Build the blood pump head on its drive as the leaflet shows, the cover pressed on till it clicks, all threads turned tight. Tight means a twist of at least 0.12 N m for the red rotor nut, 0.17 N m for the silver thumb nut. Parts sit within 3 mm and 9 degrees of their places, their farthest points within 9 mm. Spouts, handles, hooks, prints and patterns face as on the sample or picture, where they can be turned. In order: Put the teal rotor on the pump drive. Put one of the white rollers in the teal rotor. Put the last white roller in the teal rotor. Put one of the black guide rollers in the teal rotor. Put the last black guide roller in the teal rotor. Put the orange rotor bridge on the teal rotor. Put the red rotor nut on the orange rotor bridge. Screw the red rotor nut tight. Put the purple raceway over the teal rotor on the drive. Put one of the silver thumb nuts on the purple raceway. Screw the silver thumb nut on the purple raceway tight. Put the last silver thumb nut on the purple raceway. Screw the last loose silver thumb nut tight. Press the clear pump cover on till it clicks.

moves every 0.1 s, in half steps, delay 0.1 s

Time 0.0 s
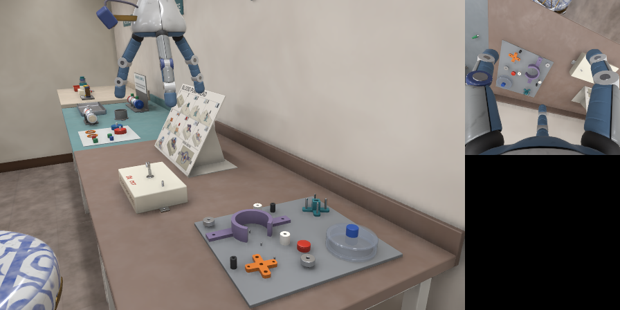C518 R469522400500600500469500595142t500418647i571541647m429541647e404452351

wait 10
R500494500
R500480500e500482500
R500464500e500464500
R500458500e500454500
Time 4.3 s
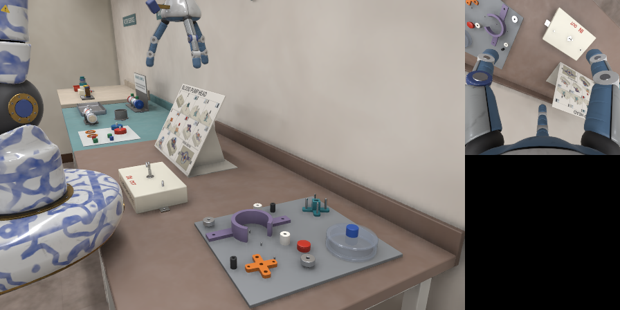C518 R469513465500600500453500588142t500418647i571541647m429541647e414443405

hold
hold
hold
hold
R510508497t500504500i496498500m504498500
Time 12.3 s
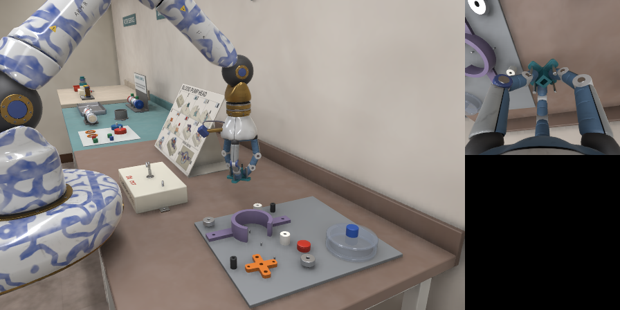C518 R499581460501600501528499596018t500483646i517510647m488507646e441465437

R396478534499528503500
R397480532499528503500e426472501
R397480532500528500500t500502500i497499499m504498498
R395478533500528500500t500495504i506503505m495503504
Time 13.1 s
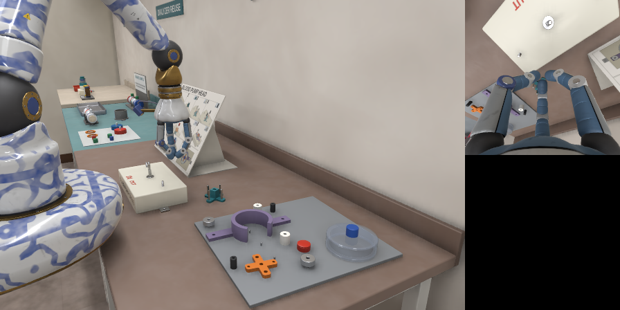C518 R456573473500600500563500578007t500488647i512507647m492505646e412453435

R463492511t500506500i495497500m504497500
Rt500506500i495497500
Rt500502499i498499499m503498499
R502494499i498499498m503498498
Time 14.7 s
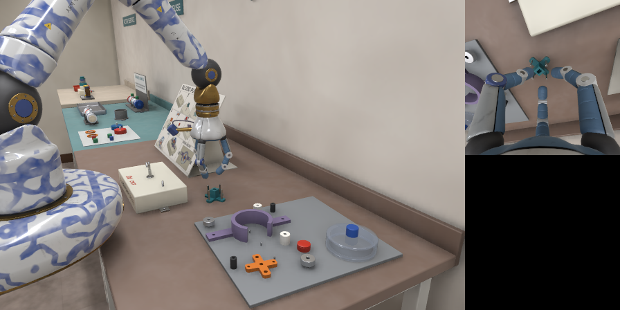C518 R483585468499600500533501595033t500475646i521513646m479513646e434464441

R508516498
hold
R500498500500500500500
R500498500
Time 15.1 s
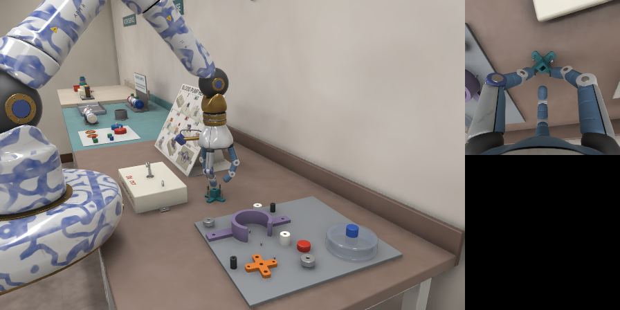C518 R486589467500600500528500596033t500475646i522513646m479513646e438466442

hold
R498506501500502500500
R498520501500508500500
R498534501500510500500e505520518
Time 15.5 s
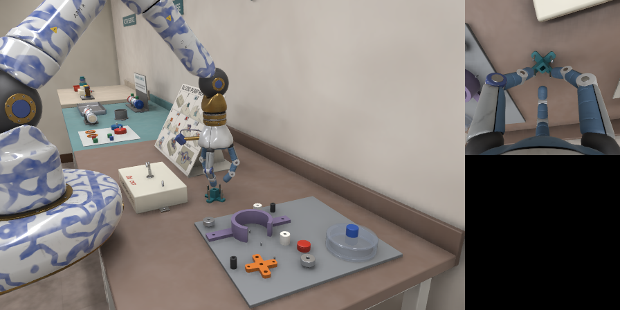C518 R486590467500600500529500596033t500475646i522513646m479513646e438467442

R499538498500508500500e508522519
R499532498
R499524498
R500516500
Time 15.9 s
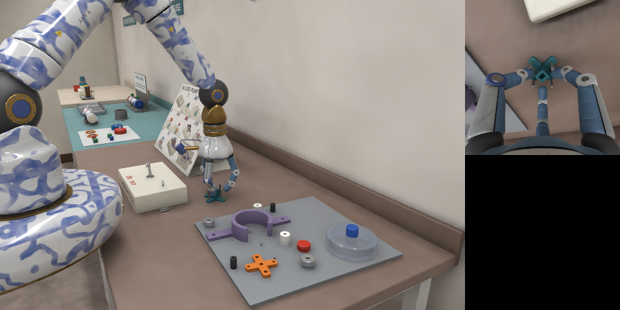C518 R486597467500600500534500594033t500475646i522513646m479513646e440471445

R500508500
R500502500
hold
hold
Rt500504500i496498500m503498500
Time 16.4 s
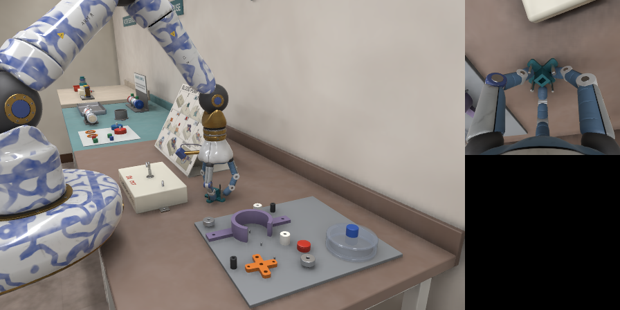C518 R486599467500600500534500594033t500475646i522513646m479513646e441472446

Rm504497500
Rt500504500i496497500
Rt500504500i496497500m504497500
Rt500504500i496497500m504498500
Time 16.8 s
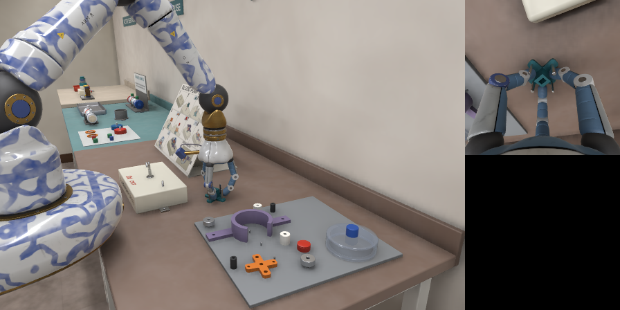C518 R486599467500600500534500594026t500479646i518511647m482510646e441472446

Rt500499500i500499500m504498500
Rt500499500m504498500
Rm504498500
Rm504497500
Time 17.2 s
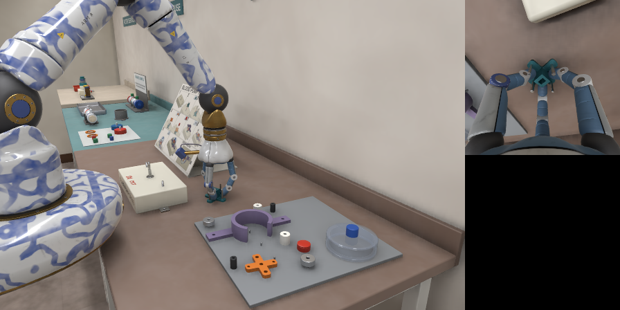C518 R486599467500600500534500594022t500479647i518510647m486508647e441472446

Ri498499499m501499499
Rt500505498i493497497m504497497
Rt500508497i489495495m508496495
R500494500t500510496i488494494m511494494
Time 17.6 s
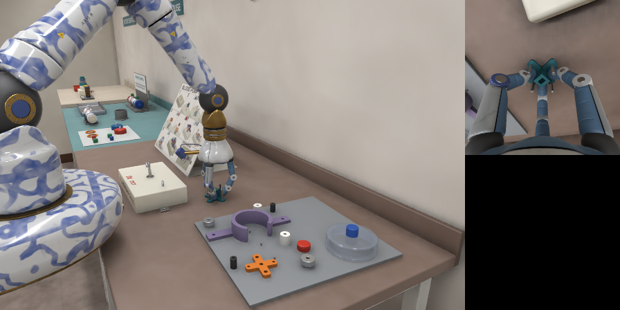C518 R486599467500600500534500594020t500479646i517509646m487507646e441472446

R500482500i489494495
R494464501i490494495
R481446503500506500500t500505498i494496497m507495496
R462436509500514500500
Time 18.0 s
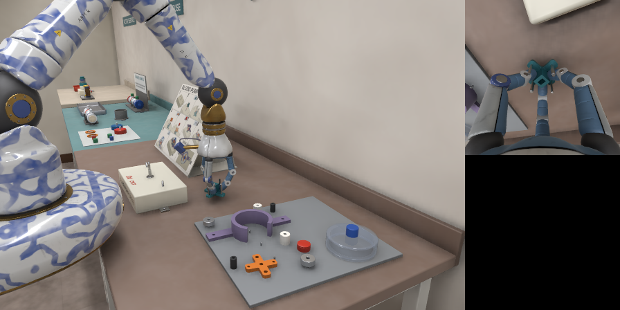C518 R485594467500600500534500594018t500480646i516509646m488507646e439470445

R433438515500522500500t500506498
R413448519500526500500t500507497i492495496m509495495
R403452522500528500500t500508497i491494496m510494495
R404456524498528501500
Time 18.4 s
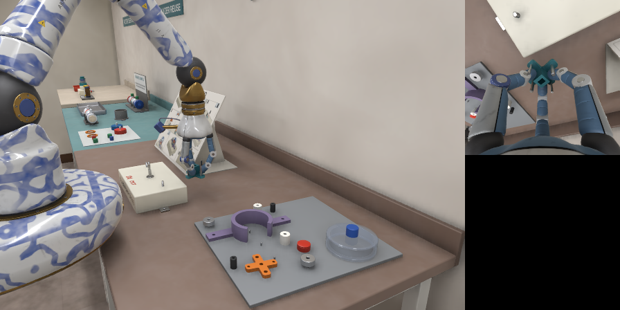C518 R470582471500600501549499587019t500480646i516509646m488507646e426460441

R401456523498528501500i490494496
R401458523498528501500t500508496e429474472
R405462521500528500500e435478471
R419478518500524500500
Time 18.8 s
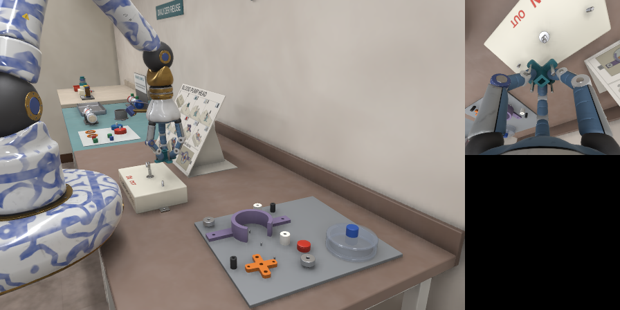C518 R450573475501600500565500576018t500480646i516509646m488507646e410453435

R447504512501516502500
R476520506499510503500t500507497i492496496m508494495
R493516504t500506498i494497497m507495496
hold
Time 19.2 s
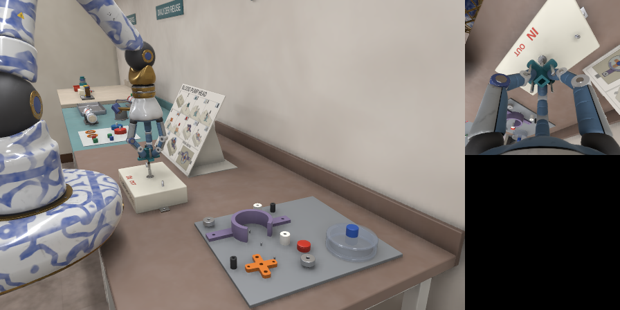C518 R440574478500600500573500568018t500480646i516509646m488507646e404452434

Ri494496497
R502500499t500506498
hold
R498504501
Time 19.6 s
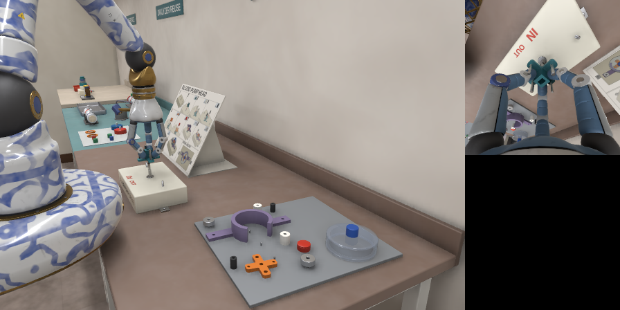C518 R440574478500600500573500568019t500480646i516509646m488507646e404453434

R498506501
R498508501
R500508500
R500506500
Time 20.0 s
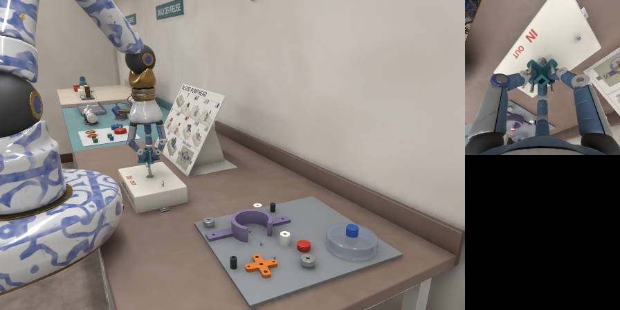C518 R440575478500600500573500568019t500480646i516509646m488507646e404453435

R500506500
R500506500
R500506500
hold
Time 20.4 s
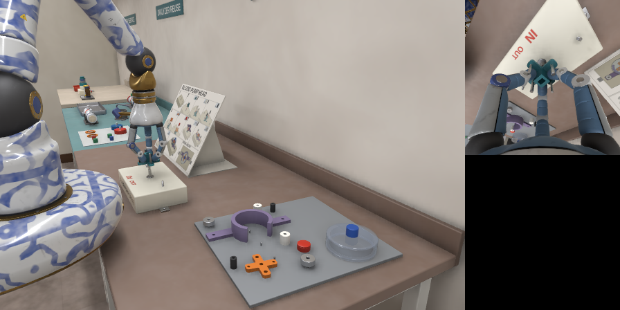C518 R440577478500600500573500568019t500480646i516509646m488507646e404454436

hold
hold
R502512499
R502526499
R500534500
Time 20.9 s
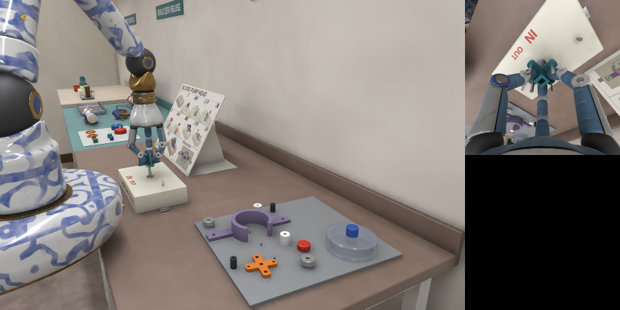C518 R440578478500600500573500568019t500480646i516509646m488507646e404454437

R500532500
R500528500
R500522500
R500512500
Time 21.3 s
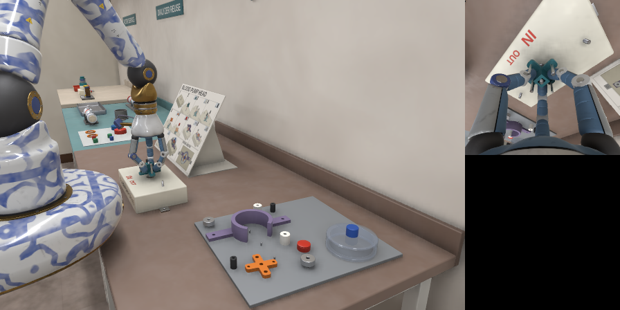C518 R440585478500600500573500568019t500480646i516509646m488507646e406458442

R499506498t500505498i495497498m505496498
Rt500502499i498499499m502499499
R502500499t500499500i501500500m499500500
Rt500498500i501501500m499501500
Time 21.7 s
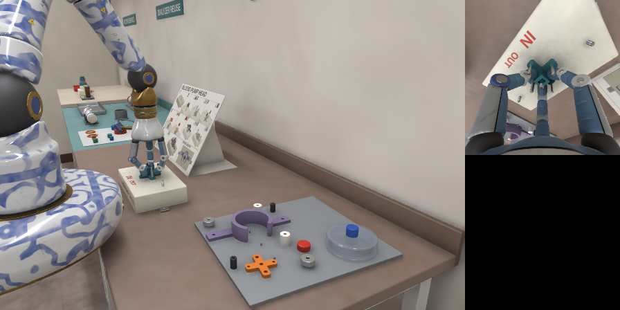C518 R440586478500600500573500568019t500480646i516509646m487507646e407458443

R502498499t500498500i502501500m498501500
Rt500498500i502501500m498501500
Rt500498500i502501500
Rt500499500
Rt500501500i501501500m496503500
R500496500t500501500m496503500
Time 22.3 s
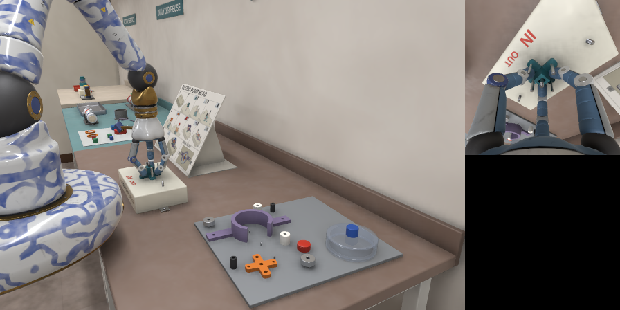C518 R440586478500600500573500568026t500476647i519511647m485509647e407458443

R500476500
R505454497t500499500i501501500m496502500
R528444485500502500500
R557452470500506500500i501501500
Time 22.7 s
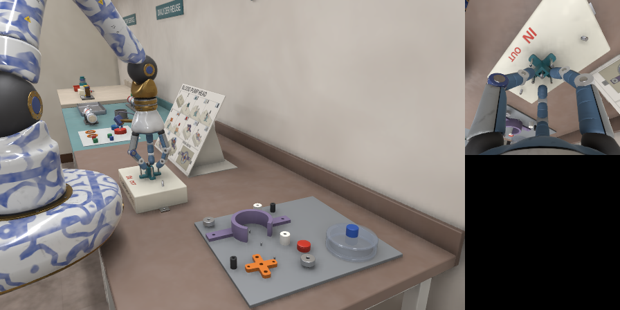C518 R441580477500600500573500568030t500477647i520511647m480512646e406456439

R581478462500508500500t500499500e529494487
R594502455500510500500e542508507
R599514452500510500500e551514516
R603516450499510498500
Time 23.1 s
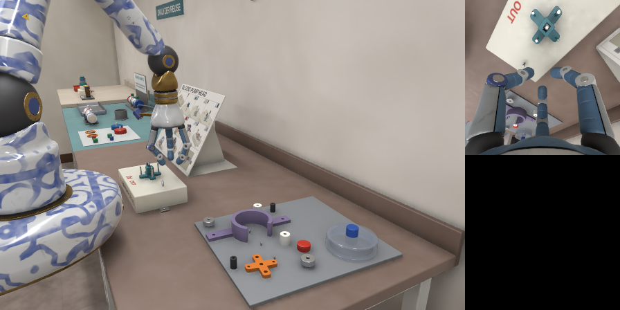C518 R458576469500600500577500563032t500476647i521512647m479512646e412454436

R600516450499510498500
R601516451499510498500
R600518450500510500500
R598518450500510500500
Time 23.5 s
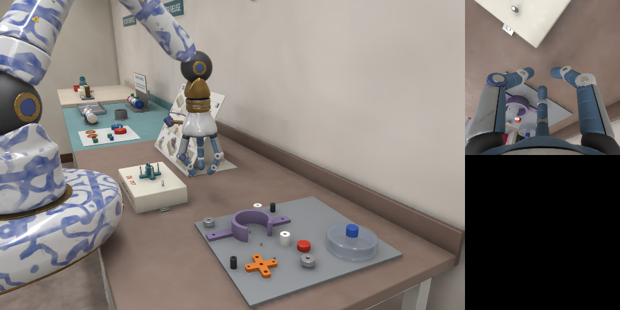C518 R480580458500600500582500557033t500476647i521512647m479512646e425458438

R598516450499512498500
R599516452501512497500
R597518453501510497500
R589520455499508498500
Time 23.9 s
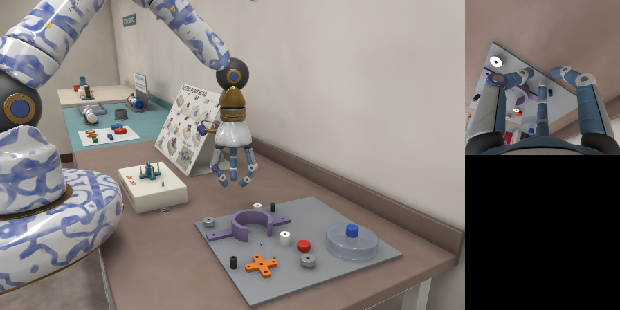C518 R500584448499600500586500551033t500476647i521512647m479512646e440465439

R566522467499506498500e548538502
R540524481502506499500e531530504
R515516494e515514503
Re504504500
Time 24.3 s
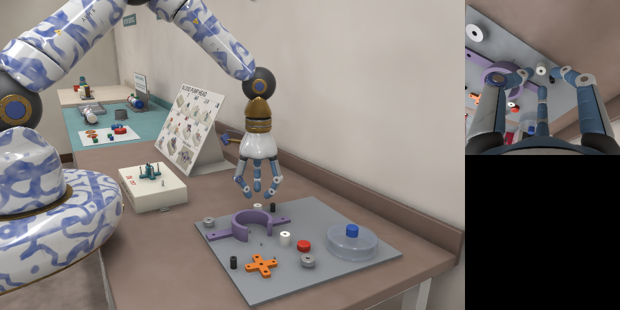C518 R513588442499600500588500547033t500476647i521512647m479512646e450472438

R500500500
hold
R500502500
R496520497
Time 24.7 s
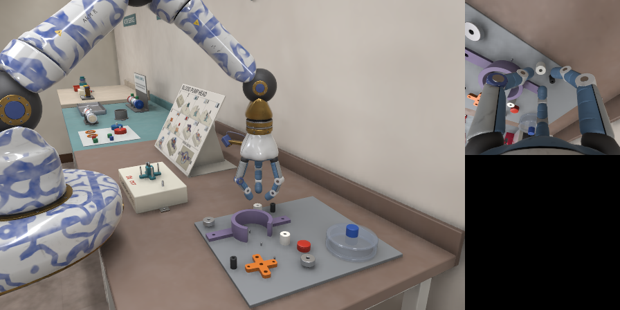C518 R513589442500600501588500547033t500476647i521512647m479512646e451473438

R495538496
R498540496499500498500
R499530498
R499516498
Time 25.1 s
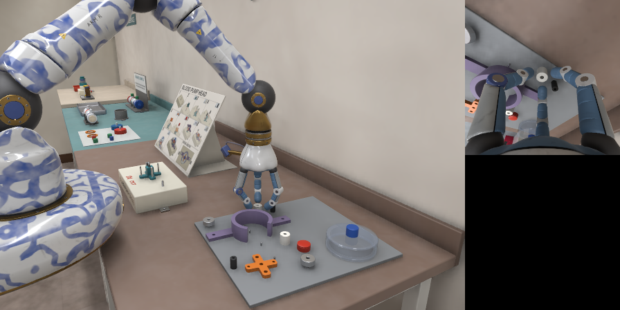C518 R512596441500600500588500547033t500476647i521512647m479512646e453476439

R499504498500500500500
R500500500
hold
Rt500503500i497499500m502499500
Rt500505500i495497500m504498500
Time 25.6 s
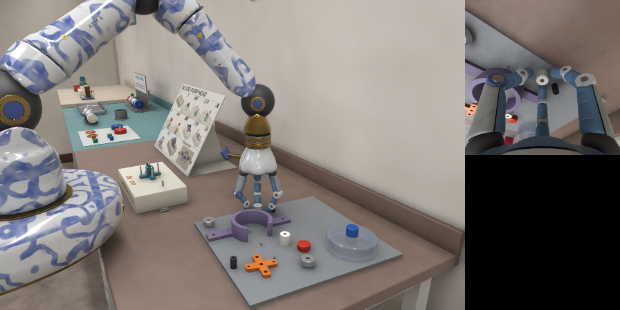C518 R512597441500600500588500547032t500476647i521512647m479512646e454477439

Rt500505500
Rt500505500i495497500m504498500
Rt500505500i495497500m504498500
Rt500505500i495497500m504498500
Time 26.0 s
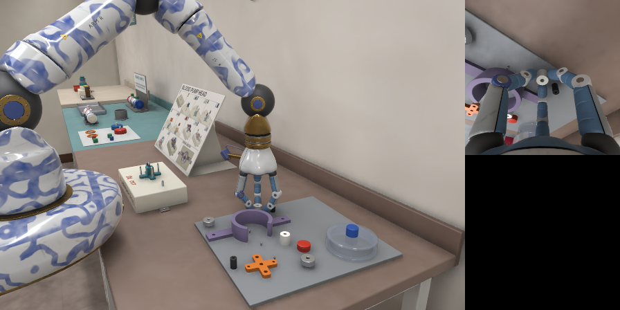C518 R512597441500600500588500547021t500482647i516509647m483510647e454477439

Rt500505500i495497500m504497500
Rt500500499i500500499m504497500
Rt500503498i495497497m503498498
Rt500507497i491494495m507496496
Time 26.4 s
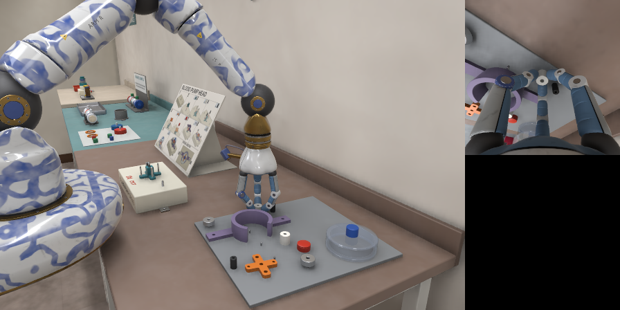C518 R512597441500600500588500547017t500483647i514508647m485508647e454477439

R500498500t500505498i494496497m504498497
R498486501
R492472502
R468462512500506500500
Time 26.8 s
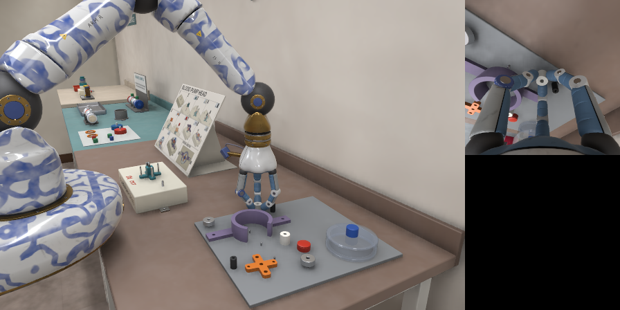C518 R512595441500600500588500547016t500484647i513508647m486508646e454476439

R442460526500514500500
R419464538500518500500
R409468541500518500500t500505498i495495497m505497498
R404470541499520503500t500506498i494495497
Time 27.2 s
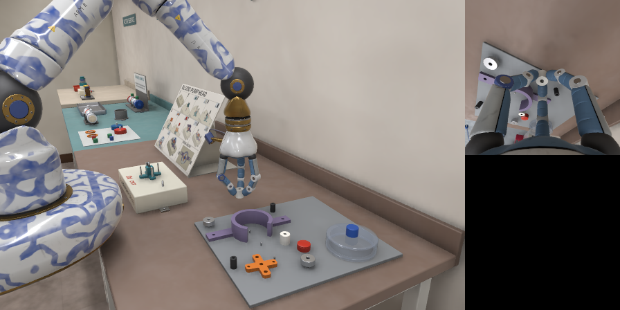C518 R499587447501600500593499538016t500484647i513508647m486508646e443468440

R402470542499520503500t500506497i493495496m506496497e418466507
R402472542499520503500e418470503
R401472543500520500500e418470495
R402470542500520500500e422472489
